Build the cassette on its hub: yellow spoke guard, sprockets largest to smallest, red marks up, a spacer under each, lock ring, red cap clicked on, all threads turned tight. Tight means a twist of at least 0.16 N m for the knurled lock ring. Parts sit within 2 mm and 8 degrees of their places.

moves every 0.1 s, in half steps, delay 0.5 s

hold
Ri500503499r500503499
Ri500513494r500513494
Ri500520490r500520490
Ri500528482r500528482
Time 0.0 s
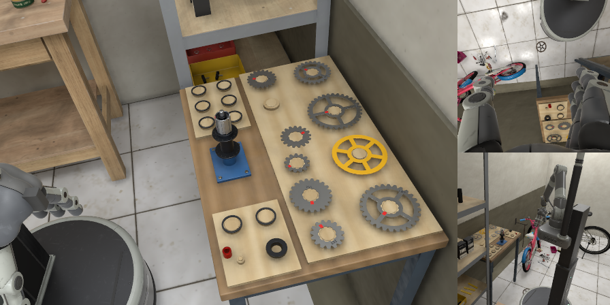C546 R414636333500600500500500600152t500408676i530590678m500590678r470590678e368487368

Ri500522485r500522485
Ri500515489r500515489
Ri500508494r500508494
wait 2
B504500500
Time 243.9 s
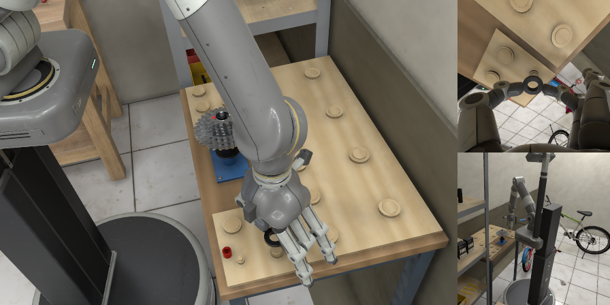C546 R503673360500600500574500433032t500470658i530600674m500525661r470595676e456524395

R483456542502416502500
R483458540500416500500
R483458542500416500500
R483458542502416502500
R483458542502416502500
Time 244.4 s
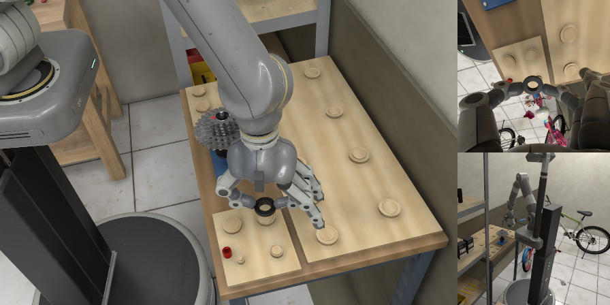C546 R499662370500600499600500497032t500470658i530595676m500525661r470595676e445514397

R485458545500416502500
R485458545500416502500
R485460547502416502500
R485466549502416502500
R484478551500414500500
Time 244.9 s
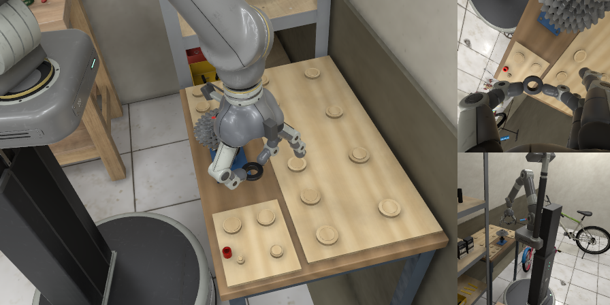C546 R494649382501600499570500572032t500470658i530595676m500525661r470595676e432505398

R482494554500414500500
R480504556502416502500
R480510556502416502500
R480512554500416500500
R478514554500416500500
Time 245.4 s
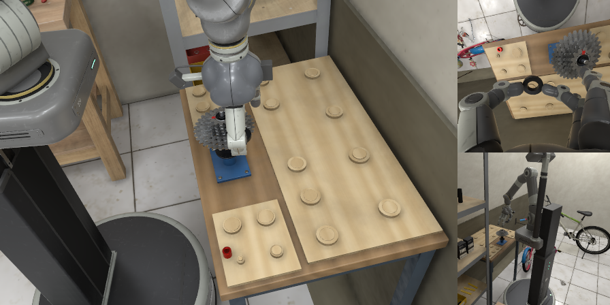C546 R490638395500600500494500600032t500470658i530595676m500525661r470595676e420499402

R480516552502422500500
R483518546502430500500
R486524537502444500500
R489530525502464500500
R494532513500480500500
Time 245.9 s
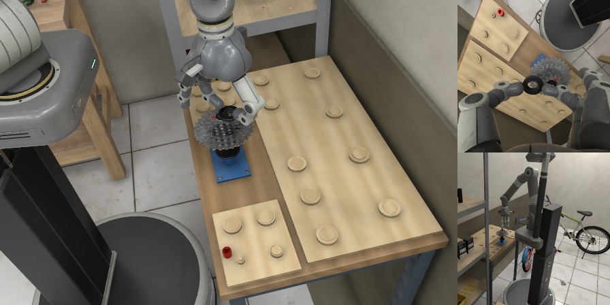C546 R484639410500600499422500562032t500470658i530595676m500525661r470595676e417498405

R497526506500492500500
R500516502
hold
hold
hold
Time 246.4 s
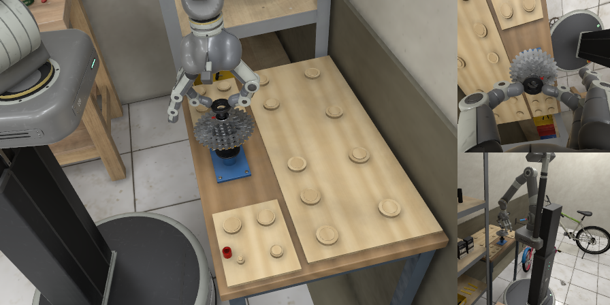C546 R480645422500600500400500507032t500470658i530595676m500525661r470595676e421499404

hold
hold
hold
hold
R500502500
R500504498
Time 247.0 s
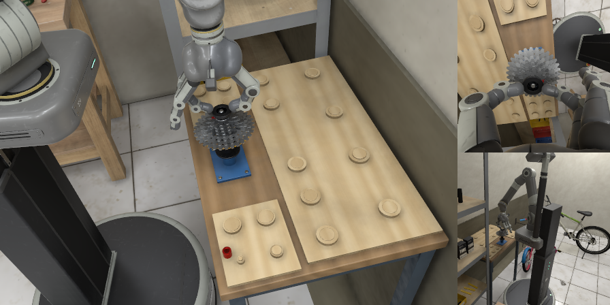C546 R479649423500600500400500504032t500470658i530595676m500525661r470595676e424501403

R500504498
R500504500
hold
R500504500500504500500
R500504500500530500500
R500504500500562500500
R500504500500586500500
R500504500500602500500
R502504500500608500500
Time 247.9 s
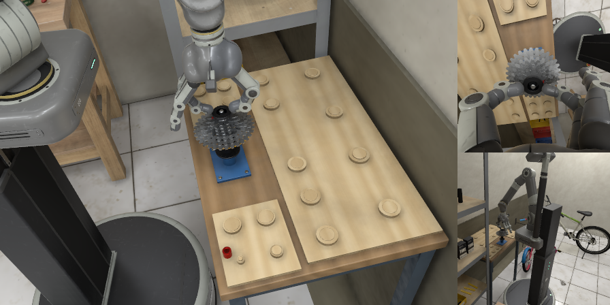C546 R479650422500600500400500504032t500470658i530595676m500525661r470595676e425501402

R502504500500608500500
R502504500500608500500
R502504500500608500500
R502504498500608500500
R502504498500608500500
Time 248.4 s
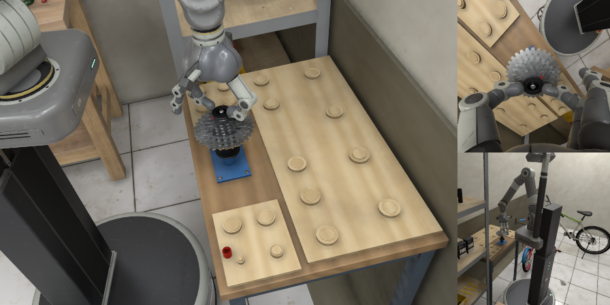C546 R480650423500600500421500561032t500470658i530595676m500525661r470595676e425500407

R500504498500608500500
R500504498500608500500
R500504498500608500500
R500502498500606500500
R500502498500608500500
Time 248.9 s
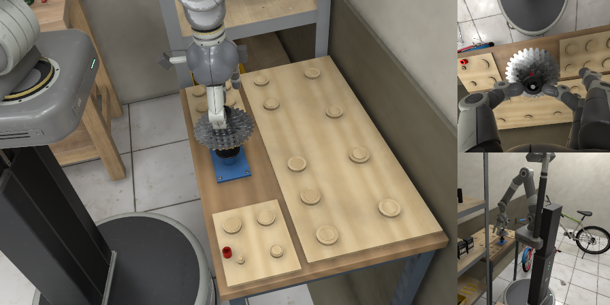C546 R480650423500600500513500599032t500470658i530595676m500526660r470595676e425500413

R500504498500608500500
R500504498500608500500
R500504498500608500500
R498504498500606500500
R498504498500606500500
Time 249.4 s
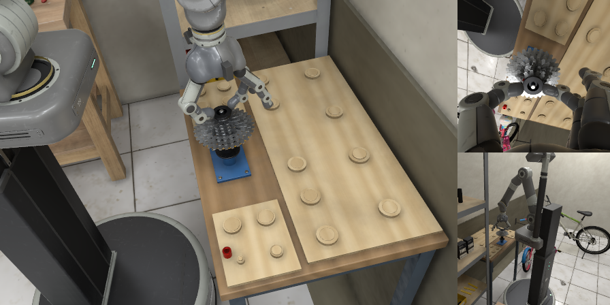C546 R480650423500600500592500540032t500470658i530595676m500525661r470595676e424499418

R498504498500608502500
R498504500500610502500
R498504500498612500500
R498504500498614500500
R498504500500614500500
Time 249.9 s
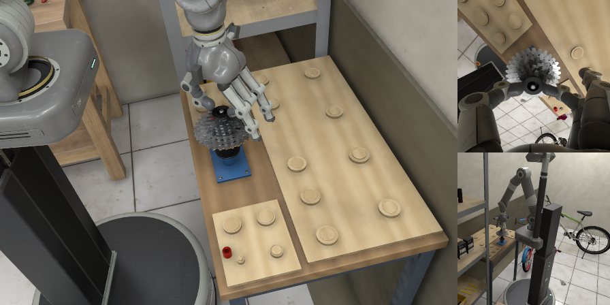C546 R480650422500600500581500442032t500470658i530595676m500525660r470595676e424499423

R498504500500612500500
R498504500500612500500
R498504502500614500500
R500504502500614500500
R500504502500612500500
